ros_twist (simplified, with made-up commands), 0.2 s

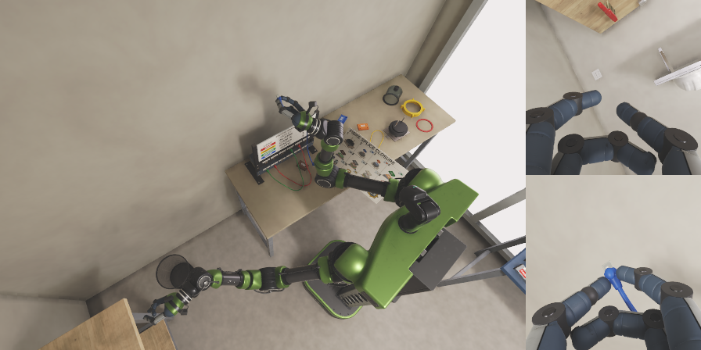R 663 17 1698, 100 3 9, 7 -87 -49, 0, tips 0 -11 146, 12 12 147, -12 -22 98. L 482 902 1360, 41 87 -27, -70 49 52, 0, tips 0 12 145, 12 -21 147, -12 22 97. Base. Camera 141 541 2552, 35 -27 -89, -68 -73 -5

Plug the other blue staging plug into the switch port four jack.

right_twist: {linear: {x: -0.006, y: -0.007, z: 0.002}, angular: {x: 0.00, y: 0.00, z: 0.00}}
right_gripper: {position: 0.000}
right_thumb: {thumb_x: 0.000, thumb_y: 0.000, thumb_z: 0.000}
right_index: {index_x: 0.000, index_y: 0.000, index_z: 0.000}
right_middle: {middle_x: 0.000, middle_y: 0.000, middle_z: 0.000}
left_twist: {linear: {x: -0.004, y: -0.005, z: 0.005}, angular: {x: 0.00, y: 0.00, z: 0.00}}
left_gripper: {position: 0.000}
left_thumb: {thumb_x: 0.000, thumb_y: 0.000, thumb_z: 0.000}
left_index: {index_x: 0.000, index_y: 0.000, index_z: 0.000}
left_middle: {middle_x: 0.000, middle_y: 0.000, middle_z: 0.000}
cmd_vel: {linear: {x: 0.000, y: 0.000}, angular: {z: 0.00}}
